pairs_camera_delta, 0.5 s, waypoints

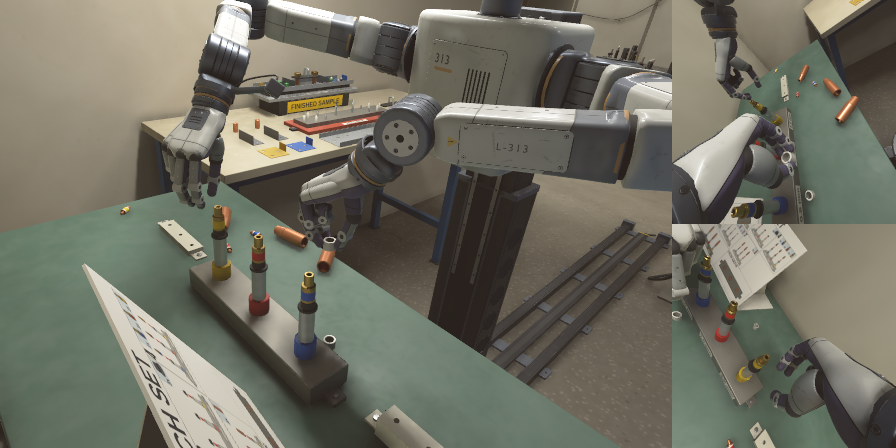R -218 -49 745, -7 88 48, -32 43 -84, 30, tips 15 24 124, 24 69 125, 6 69 125, -10 40 66, -21 39 59. L -9 22 678, -7 88 48, 85 30 -43, 12, tips 15 -32 124, 24 -58 126, 6 -59 125, -10 -43 56, -22 -42 51. Base. Camera 502, 7 -88 -48

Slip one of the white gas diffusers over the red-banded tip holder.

R: position x=+0 y=+0 z=+0 grip=+1 thumb thumb_x=-1 thumb_y=+0 thumb_z=+0 index index_x=+0 index_y=+0 index_z=+0 middle middle_x=+0 middle_y=+0 middle_z=+0 ring ring_x=+0 ring_y=+0 ring_z=+0 little little_x=+1 little_y=+0 little_z=-1 | L: position x=-91 y=-33 z=-44 rotation rx=+0.1 ry=-1.4 rz=-1.1 grip=-12 thumb thumb_x=+1 thumb_y=-11 thumb_z=-3 index index_x=-1 index_y=+6 index_z=-2 middle middle_x=+0 middle_y=+5 middle_z=-2 ring ring_x=-1 ring_y=+0 ring_z=+0 little little_x=+1 little_y=+1 little_z=+1 | base forward=+0 left=+0 turn_left=+0.0
